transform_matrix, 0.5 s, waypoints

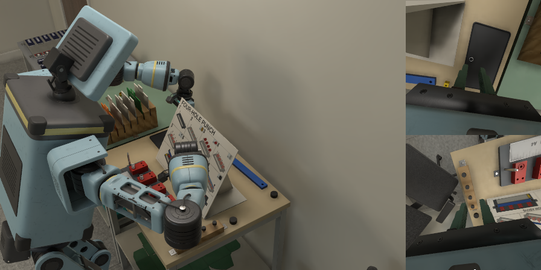R 338 -298 183, 0 0 -100, 1 100 0, 30. L 590 224 100, -20 1 -98, 0 100 1, 26. Base. Camera -168 -1279 1280, 40 69 -60, 85 -53 -4
right matrix: -1.000 0.006 0.004 0.338 0.006 1.000 0.002 -0.298 -0.004 0.002 -1.000 0.183; gripper: 0.030
left matrix: -0.980 0.005 -0.198 0.590 0.003 1.000 0.007 0.224 0.198 0.006 -0.980 0.100; gripper: 0.026
base: 0.000 0.000 0.000

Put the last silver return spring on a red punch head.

right matrix: -1.000 0.007 0.003 0.338 0.007 1.000 0.002 -0.298 -0.003 0.002 -1.000 0.182
left matrix: -0.977 0.008 -0.212 0.580 0.007 1.000 0.005 0.217 0.212 0.003 -0.977 0.044
